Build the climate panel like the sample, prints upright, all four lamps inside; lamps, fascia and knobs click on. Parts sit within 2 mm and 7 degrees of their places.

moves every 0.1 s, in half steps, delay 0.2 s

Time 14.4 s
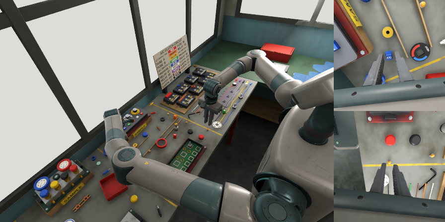C543 R547709443500600500433500575018e616635491 L423720410500600500558500419029e459637333

R502538499500516500500
R502556499500510500500
R501564498500508500500
R501560498500508500500
R501548498
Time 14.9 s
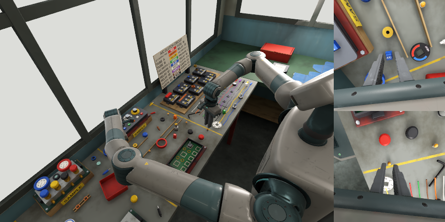C543 R547716443500600500449500586018e617638491 L423720410500600500558500419029e459637333

R501534498
R501520498
hold
R501504498
hold
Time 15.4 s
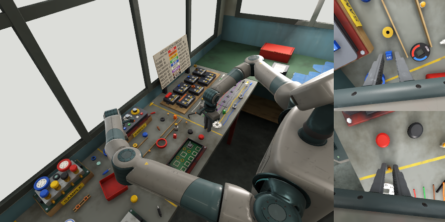C543 R547724443500600500451500587018e616643491 L423720410500600500558500419029e459637333

hold
hold
R499498498502500499482
hold
hold
hold
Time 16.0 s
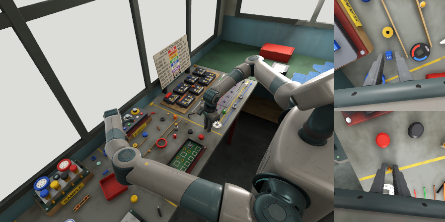C543 R547725443500600500451500587013e616644491 L423720410500600500558500419029e459637333

R501494498
R501474498
R501450498501506502500
R498416494501520502500
R492392488500538500500e488446503
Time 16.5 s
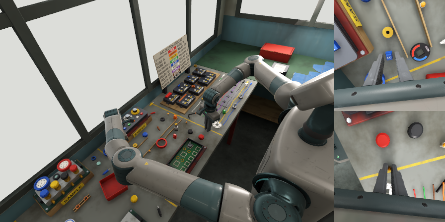C543 R547723443500600500451500587010e616643491 L423721410500600500558500419029e459637333

R475382464499552498500e451442498
R452392435499560498500e409444489
R428424405499564498500e366460477
R412456386500566500500
R405480376500568500500
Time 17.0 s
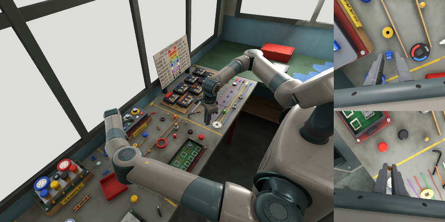C543 R543703437500600500479500598010e611634491 L423720410500600500558500419029e459637333

R402492373501568502500
R406510374500568500500
R410528379501566502500
R427556403499562502500
R448578432499554502500e429554450
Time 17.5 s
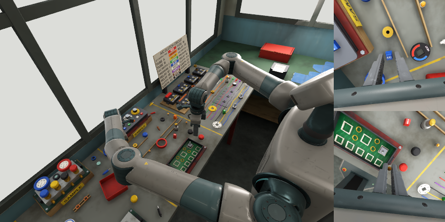C543 R523700413501600501525499597010e579631481 L423721410500600500558500419029e459637333

R474582462499540502500
R491570484499526502500
R499544496501514502500
R502520499
hold
